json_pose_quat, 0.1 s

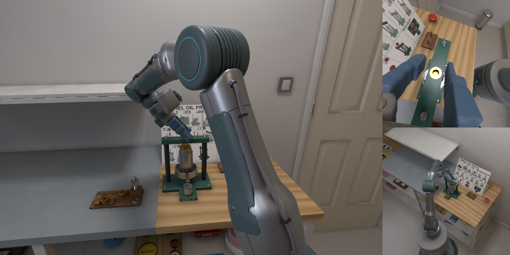R 513 119 220, 1 -66 -75, -100 -1 0, 45. Base. Camera -180 167 515, 93 -8 -35, -9 -100 -1
{"arm": {"position": [0.513, 0.119, 0.220], "rotation": [0.246, 0.665, -0.659, 0.250], "gripper": 0.045}, "base": [0.000, 0.000, 0.000]}

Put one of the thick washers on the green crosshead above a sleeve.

{"arm": {"position": [0.511, 0.120, 0.240], "rotation": [0.242, 0.662, -0.664, 0.249]}}
